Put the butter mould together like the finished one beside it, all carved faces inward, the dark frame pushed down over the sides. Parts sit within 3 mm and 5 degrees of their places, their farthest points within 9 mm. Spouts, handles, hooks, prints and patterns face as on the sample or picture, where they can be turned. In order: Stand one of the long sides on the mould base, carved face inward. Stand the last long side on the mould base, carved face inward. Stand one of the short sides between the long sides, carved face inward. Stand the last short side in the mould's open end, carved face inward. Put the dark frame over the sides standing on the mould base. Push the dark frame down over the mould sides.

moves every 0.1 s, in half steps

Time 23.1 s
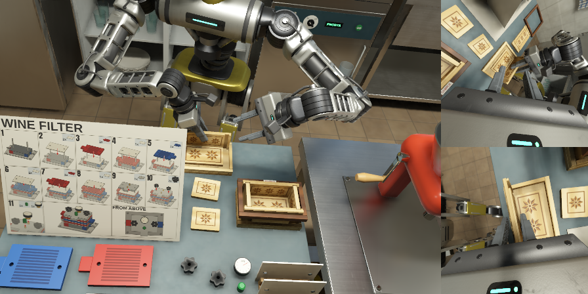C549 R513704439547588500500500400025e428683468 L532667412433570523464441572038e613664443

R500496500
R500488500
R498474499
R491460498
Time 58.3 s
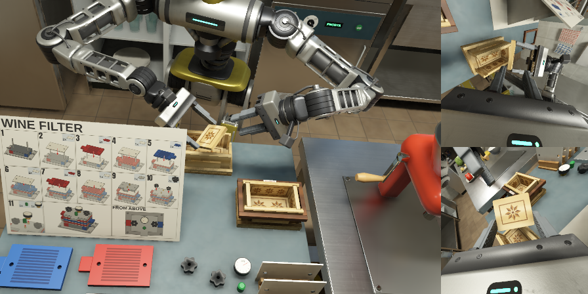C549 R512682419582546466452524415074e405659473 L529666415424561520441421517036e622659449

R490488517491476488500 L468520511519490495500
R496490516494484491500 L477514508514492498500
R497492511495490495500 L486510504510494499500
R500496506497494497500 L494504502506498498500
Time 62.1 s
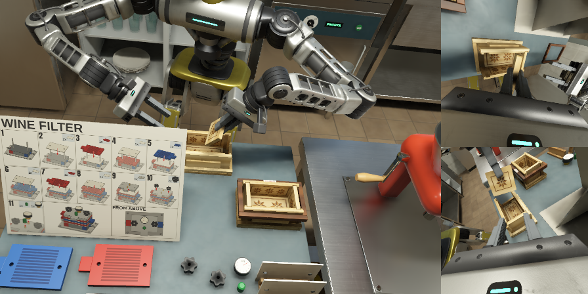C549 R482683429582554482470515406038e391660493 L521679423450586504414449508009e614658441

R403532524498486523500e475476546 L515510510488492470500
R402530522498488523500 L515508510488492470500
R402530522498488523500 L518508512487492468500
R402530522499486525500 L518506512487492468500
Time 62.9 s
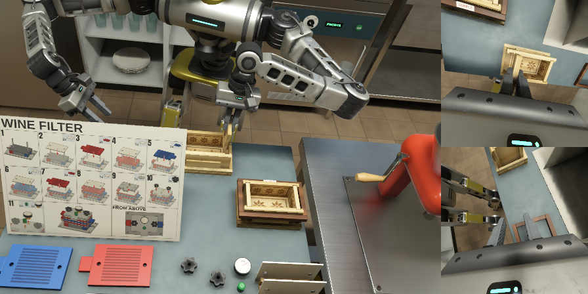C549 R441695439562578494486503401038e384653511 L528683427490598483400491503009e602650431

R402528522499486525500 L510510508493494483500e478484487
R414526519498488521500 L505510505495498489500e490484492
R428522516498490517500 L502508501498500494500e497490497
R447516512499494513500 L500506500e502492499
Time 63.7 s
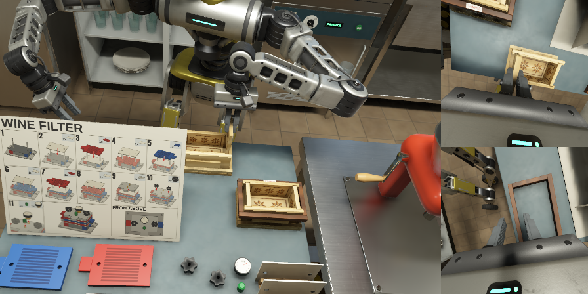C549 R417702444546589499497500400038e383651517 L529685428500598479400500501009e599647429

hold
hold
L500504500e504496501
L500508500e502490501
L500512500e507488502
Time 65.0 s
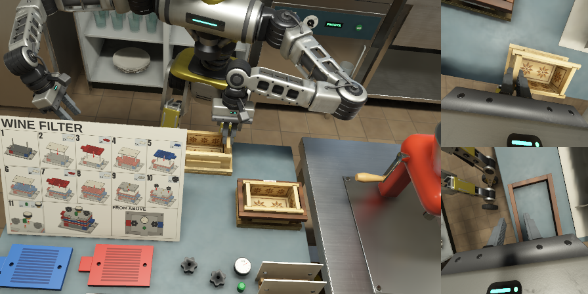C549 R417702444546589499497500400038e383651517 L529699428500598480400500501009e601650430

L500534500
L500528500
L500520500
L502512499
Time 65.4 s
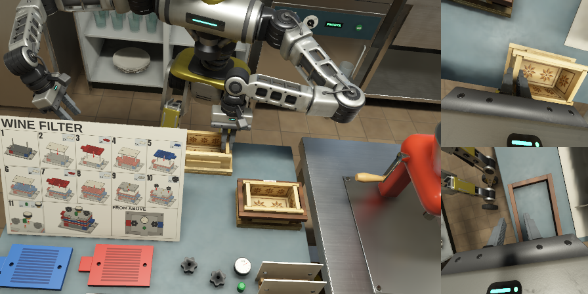C549 R417702444546589499497500400038e383651517 L529704428500598479400500501009e601653430

L500506500
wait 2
L500500500
hold
R500502500 L500500500500500500514
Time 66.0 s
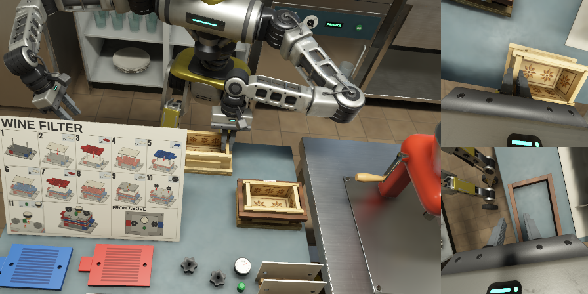C549 R417702444546589499497500400038e383651517 L529705428500598479400500501009e601654431

R502506499
R504512499 L500498500
R506520500 L500492500
R508528500 L500482500
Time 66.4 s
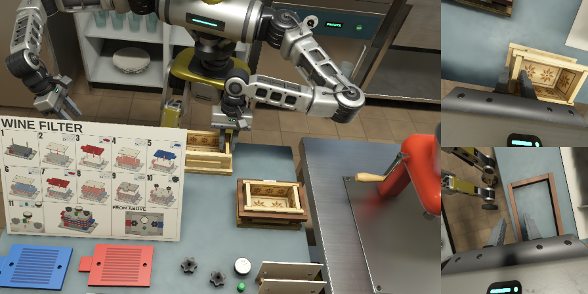C549 R418705444545589499497500400038e384651516 L529704428500598479400500501023e601653430

R510532499 L501466502501502502500
R508534500 L502450501502506501540
R504530499 L502434501505510503540
R502526499 L503426503506516507540
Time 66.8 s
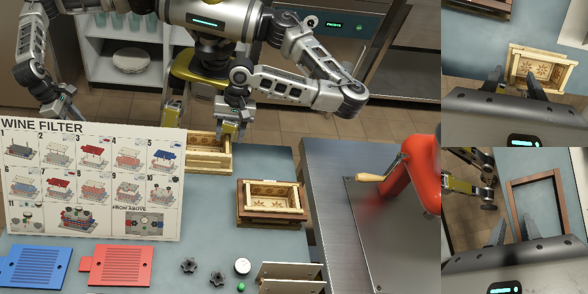C549 R420712444546589499497500400038e384653515 L530694428497598481400498505063e602648431

R502522499 L505430503508522508539
R502518501 L505442503511528509500
R500514500 L505462503510532514500
R500508500500498500462 L507482502508532514500
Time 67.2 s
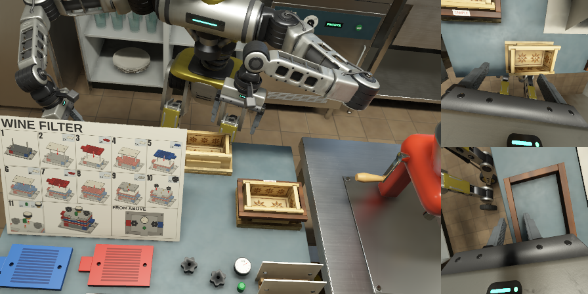C549 R420716444546589499497500400038e384655515 L531681429486599490404489525102e608644434

L508498500508532514500e535502528
L506506500507532517500
R500494500 L506512500503532518500
R500486500 L508518498501532518500
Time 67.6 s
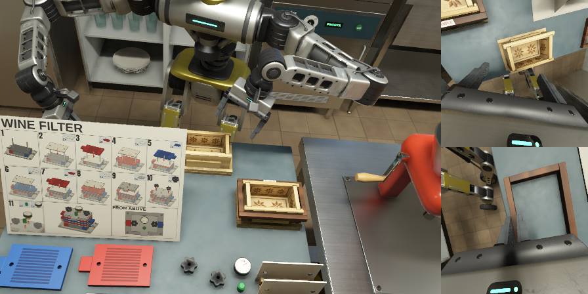C549 R420717444546589499497500400011e384655515 L532681429474597498413478544102e617646441

R506476498 L508520498499532519500
R514466498 L510520499497532519500
R529458500e498484501 L510516497495532518500
R546454500 L510514497493530519500
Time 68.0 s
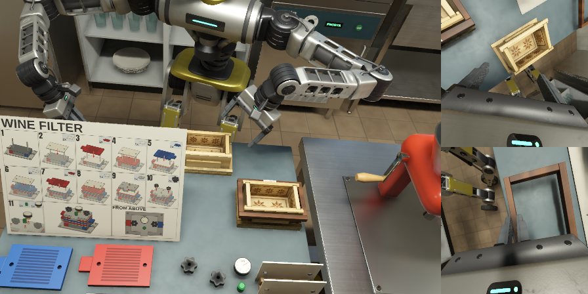C549 R424709444545589499497500400011e384653515 L534686429460591506433466566102e624648449

R566458499 L510510497491528519500
R582462496 L510506497489528520500
R590464496 L510500497485528521500
R593468498 L510498497482528519500
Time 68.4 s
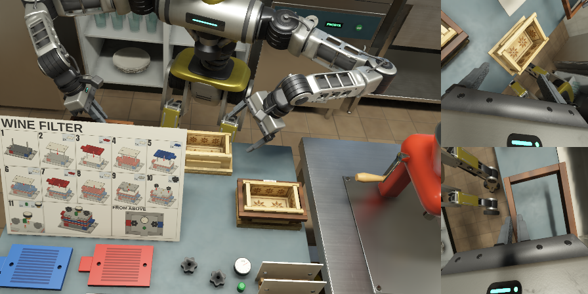C549 R441701444545589499497500400011e385652509 L537687428448585508455464582102e629648457

R593470498 L510494497482528517500
R593472498498498501500 L511492495479526516500
R595476497e522498436 L512492497478524516500
R596478497e527494431 L512490497477524515500
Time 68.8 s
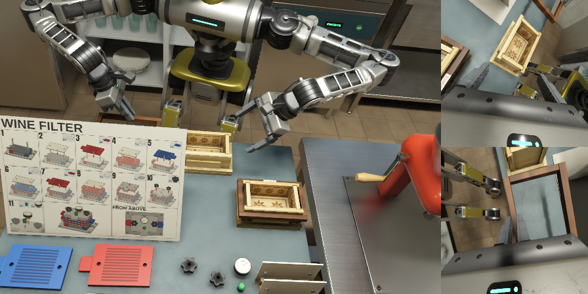C549 R459695443545589499498500400011e388653497 L539686427440579507474472592102e633646464

R597480498 L512490497475524513500
R595482497 L511490495474522511500
R597484498 L510492497475518509500
R597486498499498498500 L510494497477516508500
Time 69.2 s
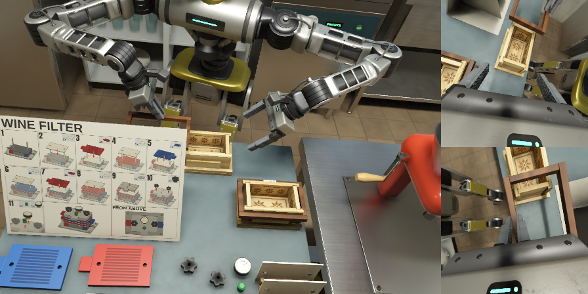C549 R483690443545589499498500400011e397653480 L541683427433574502494491599102e635643470

R596488497 L508496498485512506500
R595492497 L504496499490508503500
R588500497500500500500
R581506499
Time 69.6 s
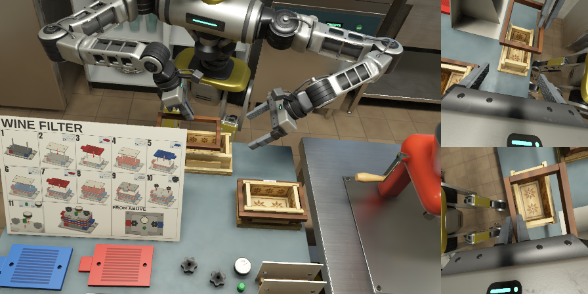C549 R504689442545589500500500400011e412652465 L542683426431572500501500600102e636642472

R562512498
R541516499
R521514501
R506510500
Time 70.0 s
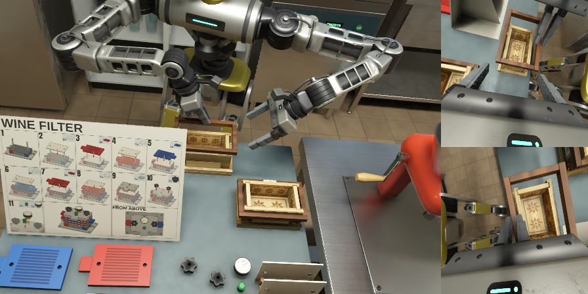C549 R514692442545589500499500400011e420654460 L542683426431572500500500600102e636642472

R500506500
hold
hold
R499506498501498502500
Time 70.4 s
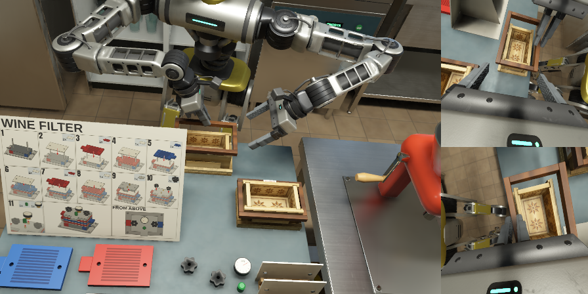C549 R514693442545589500500500400011e420654460 L542683426431572500500500600102e636642472

R501512498500498506500
R502514499500500508500e512492492
R502512499500500506500e511490493
R502512499
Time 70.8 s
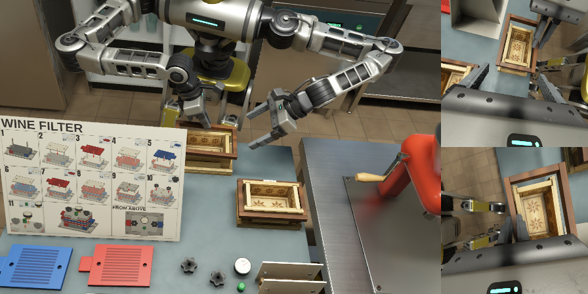C549 R515696442541591500500500400011e422653458 L542683426431572501500500600102e636642472

R500510500
R498506501
R494504502
R494506502501500496500
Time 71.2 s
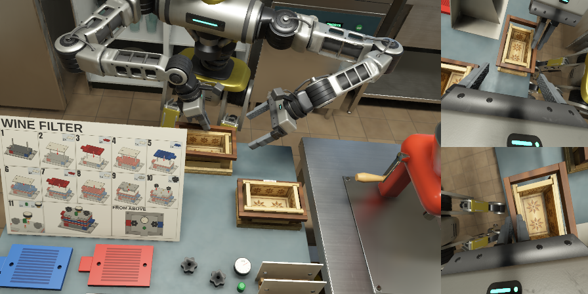C549 R514697442542591500500500400011e422654459 L542683426431572500500500600102e636642472

R496508501502500491500
R500506500
R500504500501502498500
hold
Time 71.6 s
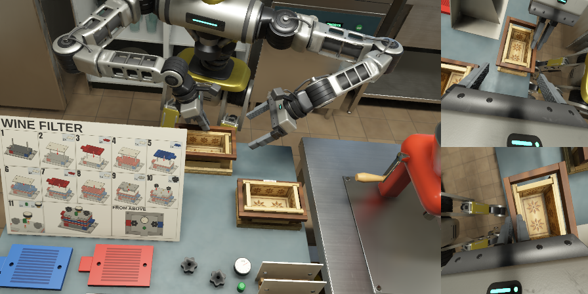C549 R514698442546589500500500400011e420656460 L542683426431572500500500600102e636642472

hold
R500504500502500501513
hold
hold
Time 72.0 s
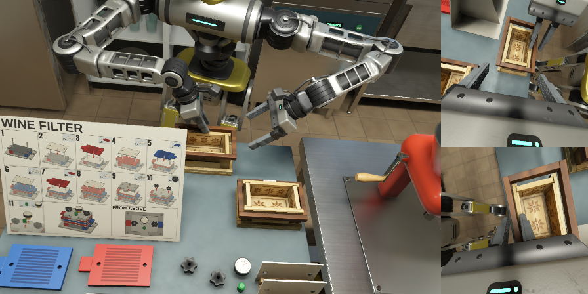C549 R514699442545589501500501400024e420656460 L542683426431572500500500600102e636642472

R501500502500500500500
hold
R500494500
R499486498500500500540
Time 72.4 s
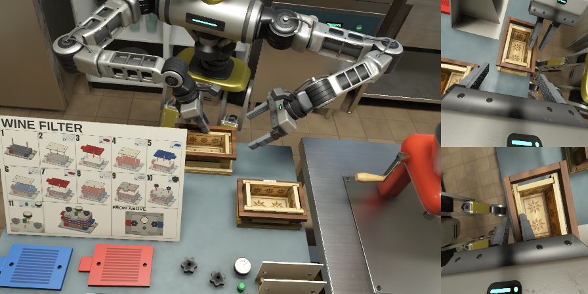C549 R514698442545589501500501400024e420656460 L542683426431572500500500600102e636642472

R494478493500500500540 L492504500
R484476486500500500540 L482508503
R470482475499500498538 L468514505
R462486467 L456520506
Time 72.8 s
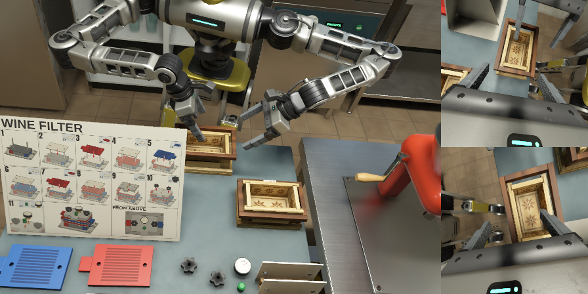C549 R509693438546589500500500400102e417654461 L537685427431572500500500600102e635644469

R456490460 L450526507
R456494460499500498500 L452528507
R462498467 L464526506
R470504475 L476522504
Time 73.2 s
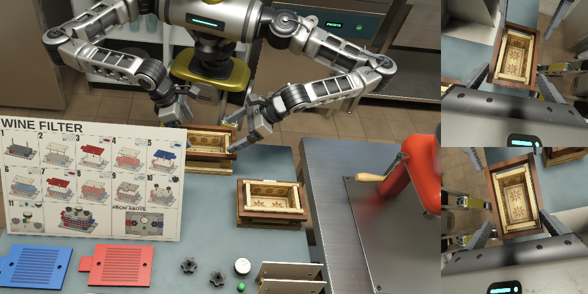C549 R500692430547588500500500400102e413654465 L528691428431572501500500600102e631649461

R484508486 L488518503
R494512493 L496512501
R499514498 L500510500
R500514500 L500514500
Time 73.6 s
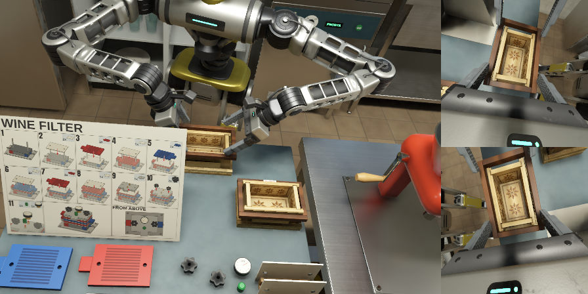C549 R499695429547588500500500400102e412655465 L527694428431572500500500600102e630651460

R500516500 L500516500
R500516500 L500516500
R500516500 L500516500
R500518500 L501518498500500500500
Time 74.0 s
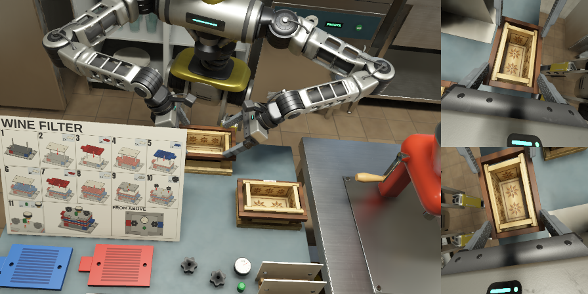C549 R499698429547588500500500400102e412656466 L527697429431572500501500600102e630651459

R499518498 L501520498
R499518498 L499516498
R500514500 L500512500
R501506502 L500508500
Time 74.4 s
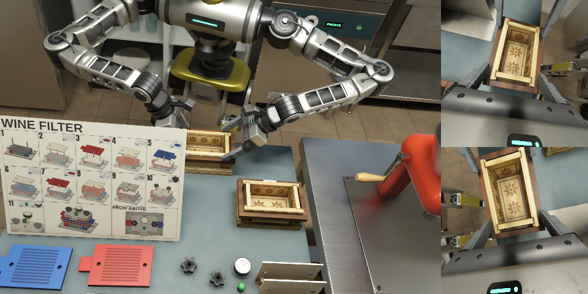C549 R499701429547588500500500400102e412658466 L527700428431572500500500600102e630652459

R500502500
hold
hold
hold
R502488499 L501488502
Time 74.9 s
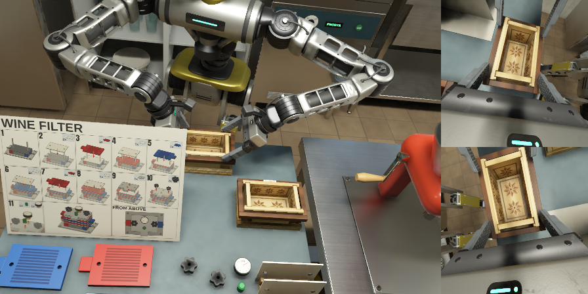C549 R499701429547588500500500400102e412658466 L527700428431572500500500600102e630652459

R506478500 L501476502
R517478502 L500474500
R529486500 L499482498500500500460
R543494499 L499492498500500500460
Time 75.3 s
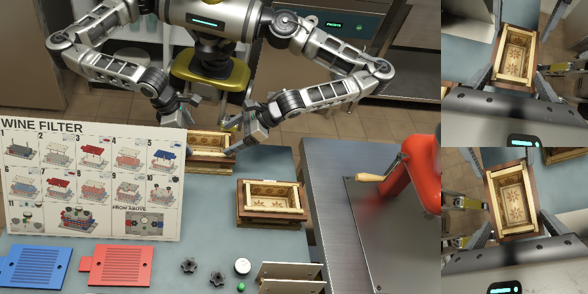C549 R504697429547588500500500400102e414656464 L527695428431572500501500600073e630651459

R553498498 L500496500500500500462
R552500500 L500500500
R544500501
R529502498 L500506500
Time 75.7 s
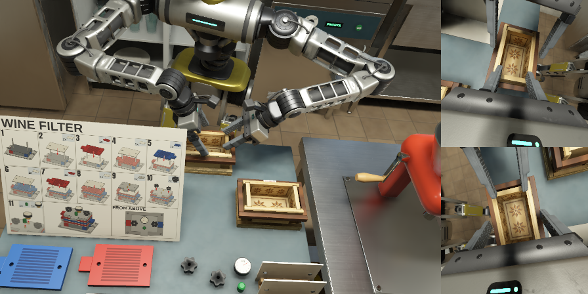C549 R514697429547588500500500400102e423656459 L527695428431572500501500600050e630651459

R514504498 L500512500
R504506501 L500514500
R500508500 L500514500
R500514500 L500510500
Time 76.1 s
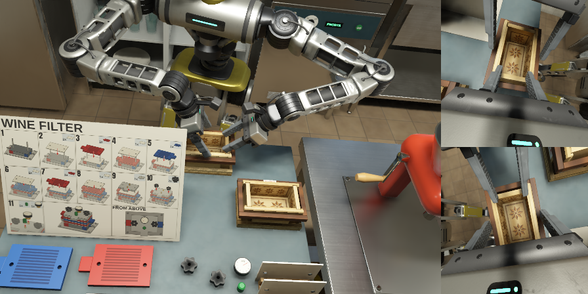C549 R515698428547588500500500400102e424657458 L527698428431572500501500600050e630652459

R500518500 L498508501
R500520500 L500508500500500500500
R500520500 L500510500
R500518500
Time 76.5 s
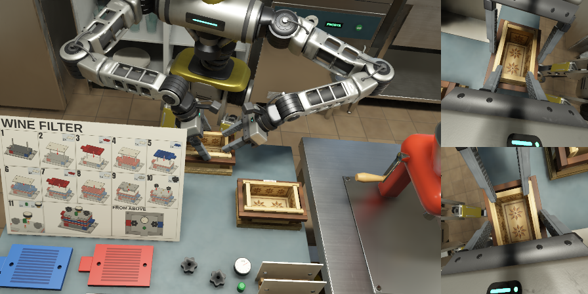C549 R515701429547588500500500400102e424659458 L527698428430572500501500600050e630652459

R500520500
hold
hold
R500512500 L502504499
R498506501 L504498501
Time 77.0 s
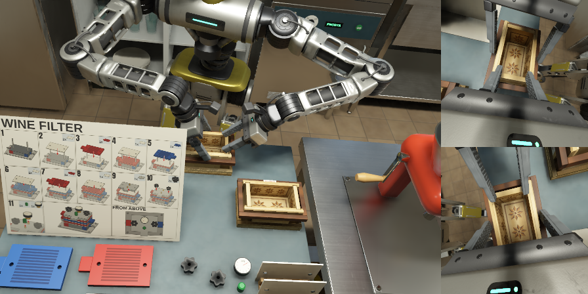C549 R515702429547588500500500400102e424659459 L527698428430572500501500600050e630652459

R496492501 L509486502
R490476503 L513470501500500500540
R485458506 L524458504500500500540
R477450515500500500497 L535456507500500500540
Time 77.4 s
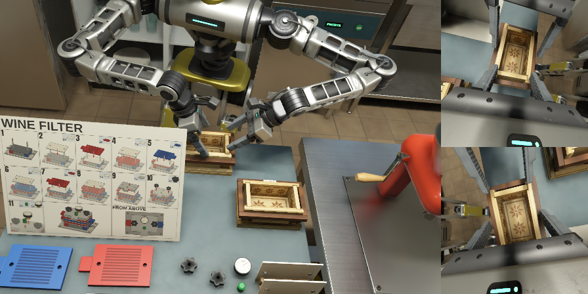C549 R513697429547588500500500400102e422656459 L530693429431572500500500600082e632649463

R469446523 L546454510500500500517
R464446528 L554452514
R465450530 L552458515
R469458529 L545466513
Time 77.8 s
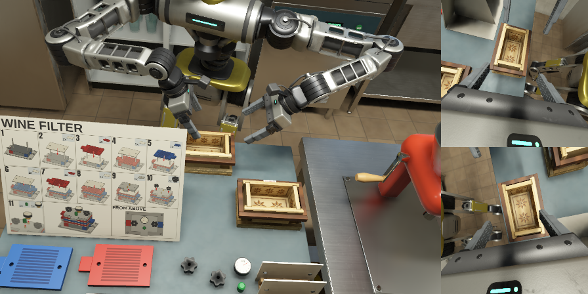C549 R506685435547588500500500400099e415651462 L541682432431572500500500600099e637640475

R477470521 L532476510
R485482512 L520484505
R493492506 L509492502
hold
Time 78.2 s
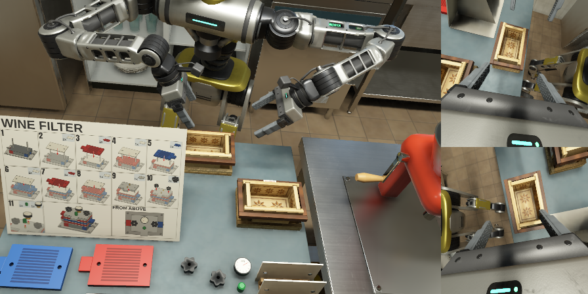C549 R502680438547588500500500400099e411649465 L546678433430572500500500600099e638637481

L500502500
hold
hold
hold
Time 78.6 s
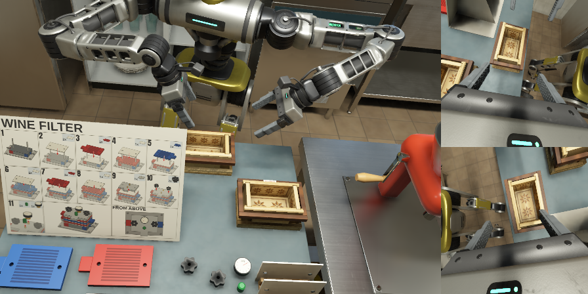C549 R502680438547588500500500400099e412649465 L546679433431572500500500600099e638637481

hold
hold
hold
hold
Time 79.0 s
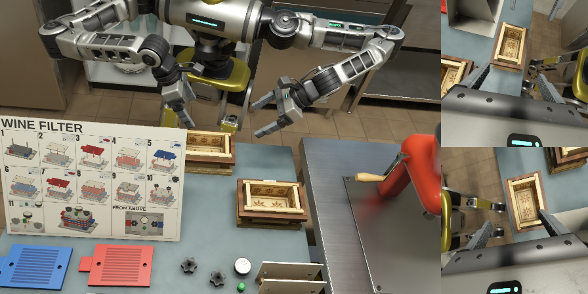C549 R502681438547588500500500400099e412649465 L546679433431572500500500600099e638637481

done
